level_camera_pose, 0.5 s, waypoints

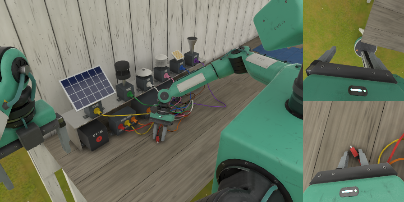R -1 799 838, -19 87 -46, -92 1 40, 33. L -244 361 316, -1 100 0, 68 0 73, 110. Base. Camera 814, -3 57 82, 100 5 0
R500700460481587454408501540033 L439590329499600500568500573110 B500500500

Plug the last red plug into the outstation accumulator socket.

R500700460481587454408501540000
